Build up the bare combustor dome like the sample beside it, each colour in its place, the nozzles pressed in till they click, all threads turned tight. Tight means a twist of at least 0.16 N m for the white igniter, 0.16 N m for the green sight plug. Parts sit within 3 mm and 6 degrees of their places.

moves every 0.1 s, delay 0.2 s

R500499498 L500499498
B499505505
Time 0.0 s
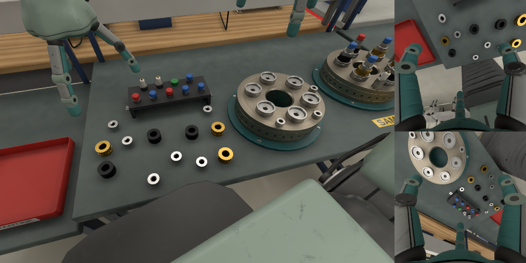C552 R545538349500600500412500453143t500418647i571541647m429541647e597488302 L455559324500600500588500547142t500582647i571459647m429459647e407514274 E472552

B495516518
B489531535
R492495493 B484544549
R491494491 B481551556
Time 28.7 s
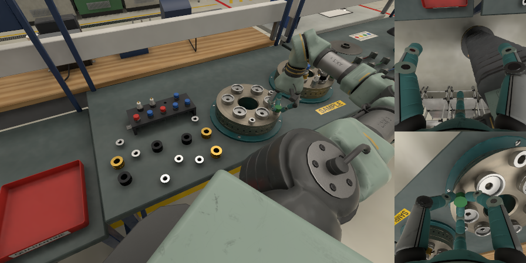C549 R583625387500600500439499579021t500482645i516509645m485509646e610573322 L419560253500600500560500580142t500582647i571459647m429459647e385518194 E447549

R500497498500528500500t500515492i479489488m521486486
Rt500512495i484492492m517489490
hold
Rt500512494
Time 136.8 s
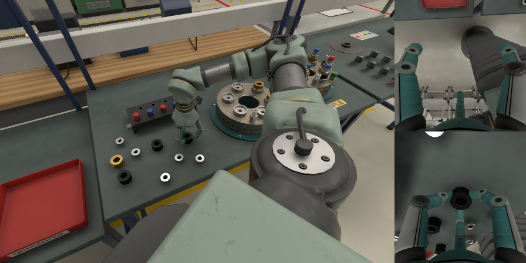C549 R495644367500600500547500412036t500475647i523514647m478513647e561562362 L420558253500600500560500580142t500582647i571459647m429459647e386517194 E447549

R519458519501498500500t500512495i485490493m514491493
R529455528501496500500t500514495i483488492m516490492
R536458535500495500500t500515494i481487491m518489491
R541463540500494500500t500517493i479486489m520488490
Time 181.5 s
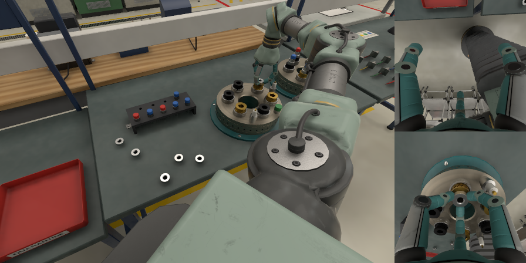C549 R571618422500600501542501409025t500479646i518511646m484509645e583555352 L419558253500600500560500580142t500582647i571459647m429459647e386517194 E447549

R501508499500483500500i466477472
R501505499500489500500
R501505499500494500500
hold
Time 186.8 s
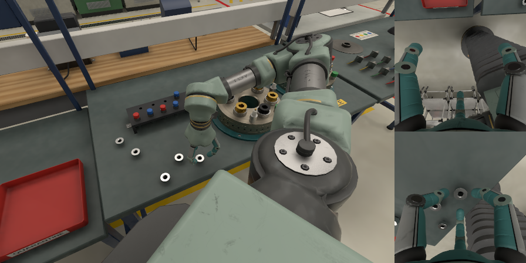C549 R507640342500600499548500412045t500470647i526515647m474515647e573560358 L420558253500600500560500580142t500582647i571459647m429459647e386517194 E447549

R500510499t500505500i496497500m505497500
R500506499501500500500t500505500i496498500m505497500
Rt500505500i496498500m505497500
Rt500505500i496498500m505497500
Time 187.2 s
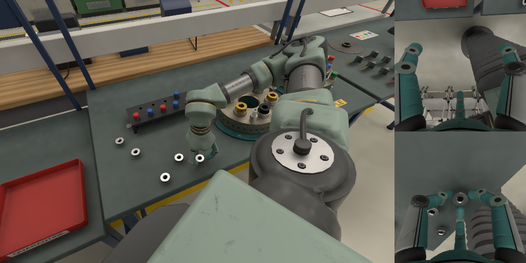C549 R507644342500600500547500412033t500476647i522512647m480512647e571561358 L420558253500600500560500580142t500582647i571459647m429459647e386517194 E447549

Rt500501500i499500500m502499499
Rt500512494i485492492m516491491
Rt500523487i471484481m529483480
Rt500530481i463479471m537479470
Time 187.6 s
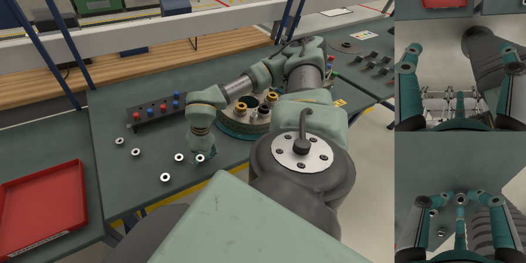C549 R507645342500600500547500412028t500479647i520511647m482511647e571561358 L420558253500600500560500580142t500582647i571459647m429459647e386517194 E447549

hold
R500499498t500528483
R501494499t500527484
R502484499
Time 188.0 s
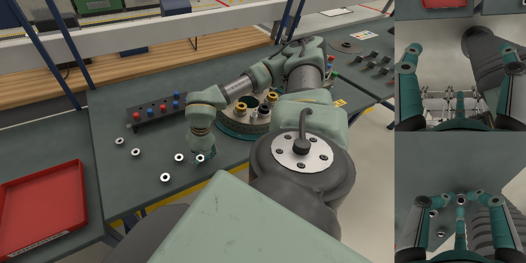C549 R507645342500600500547500412025t500481645i519511646m483510646e571561358 L420558253500600500560500580142t500582647i571459647m429459647e386517194 E447549

R508471505500499500500
R516458512500498500500
R528451521500496500500
R537450528500494500500
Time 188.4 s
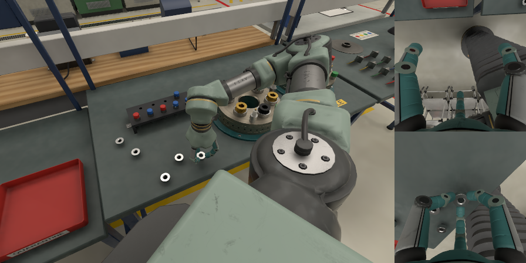C549 R509638344500600500548500412025t500481645i519511646m483510646e576559356 L420558253500600500560500580142t500582647i571459647m429459647e386517194 E447549

R544455533500492500500
R549460537500492500500
R551465539500491500500
R552468541500491500500e534496470
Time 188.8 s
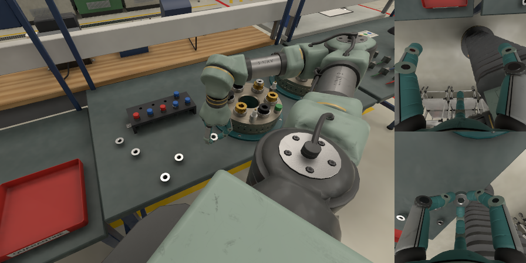C549 R522623355500600500555500416025t500481645i519511646m483510646e592555346 L420558253500600500560500580142t500582647i571459647m429459647e386517194 E447549

R553471541500491500500e526497473
R554474542501491500500e520496477
R555477542501491499500e515493482
R556480543501491499500e512493486
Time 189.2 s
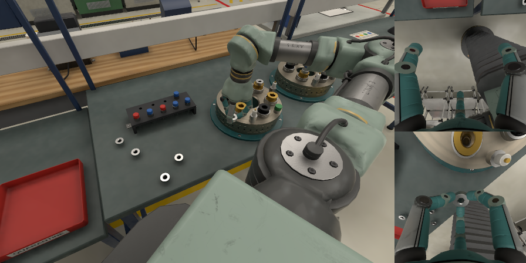C549 R539614369499600500562500422025t500481645i519511646m483510646e602554336 L419558253500600500560500580142t500582647i571459647m429459647e386517194 E447549

R557483544500491499500e507493491
R557486544500491500500
R557490544500491500500
R557495544501491500500
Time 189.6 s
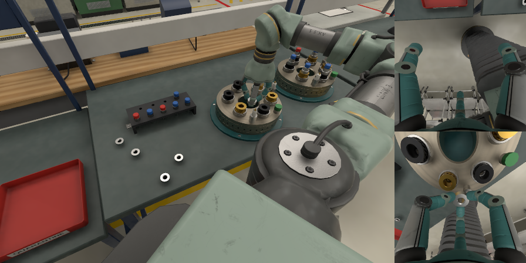C549 R557608384499600499570500428025t500481645i519511646m483510646e605552332 L419558253500600500560500580142t500582647i571459647m429459647e386517194 E447549

R554502541501491499500
R548511537501492499500e491501510
R537518527e491506511
R523521517i463481471
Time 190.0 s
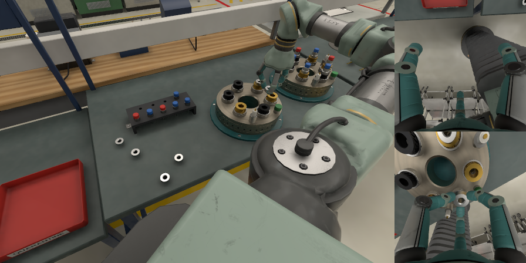C549 R575609398499600499576500435025t500481645i519511646m483510646e604550333 L419558253500600500560500580142t500582647i571459647m429459647e386517194 E447549

R511517507
hold
R501503499
hold
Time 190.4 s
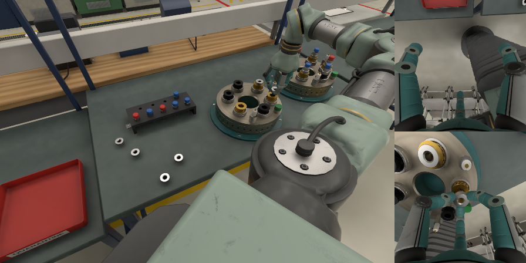C549 R581615402500600499578500437025t500481645i518512646m482510646e602552335 L419558253500600500560500580142t500582647i571459647m429459647e386517194 E447549

R500498499501500500500
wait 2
Rt500526485i464480472m537480470
R499499498
R498501498
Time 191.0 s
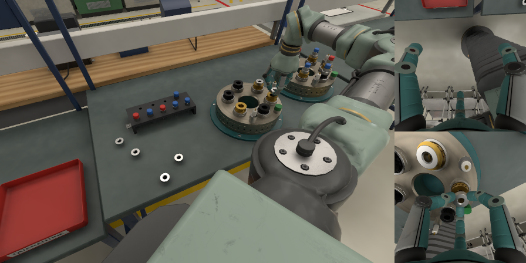C549 R581615403500600500578500437025t500481645i518512646m482510646e602552335 L419558253500600500560500580142t500582647i571459647m429459647e386517194 E447549

R498502498
R499503499
R499503499500503500500
R500503499500507500500
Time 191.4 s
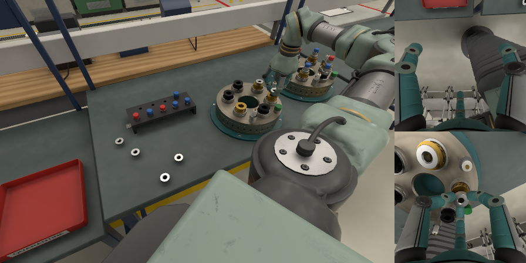C549 R580616402500600500578500437025t500481645i519511646m483510646e602552335 L419558253500600500560500580142t500582647i571459647m429459647e386517194 E447549

R500503499500512500500
R500503498500517500500
R500504498500521500500
R501505499500522500500
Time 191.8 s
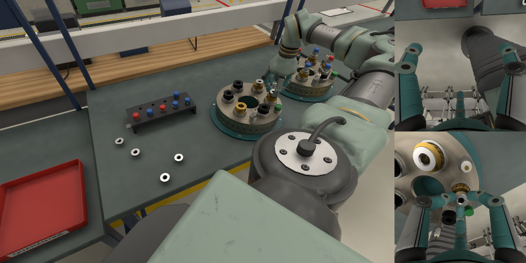C549 R580618403500600500572500431025t500481645i519511646m483510646e602552335 L419558253500600500560500580142t500582647i571459647m429459647e386517194 E447549

R501505499500521500500
R502507499500517500500
R502507500500511500500
hold
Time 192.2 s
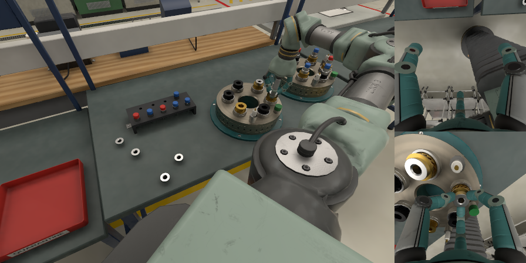C549 R580619403500600500554500416025t500481645i520510646m484511646e602553336 L419558253500600500560500580142t500582647i571459647m429459647e386517195 E447549

Ri462483472m534479472
R502505499500501499500
hold
hold
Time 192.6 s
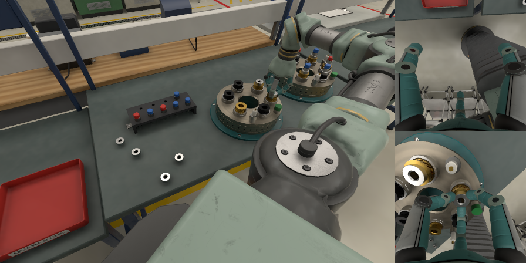C549 R581619404500600500548501412025t500481645i520510645m485512645e602553337 L419558254500600500560500580142t500582647i571459647m429459647e386517195 E447549

Ri461484472m534478472
R502504499t500514494i478491489m519488489
R500501498t500501500i499500500m501500500
R500499498t500499500i501500500m499501500
Rt500497500i501501500m498501500
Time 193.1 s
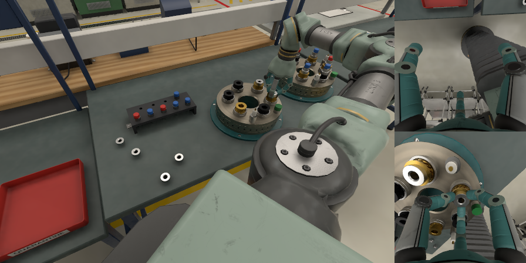C549 R581619403500600501547501412026t500481645i521510646m484512646e602553336 L419558253500600500560500580142t500582647i571459647m429459647e386517195 E447549

R500495498t500497500i502501500m497501500e500503501
R500485498t500491500i506504500m491504501
R493473494t500490501i507506500m488505501
R483462487i504504501m491503501
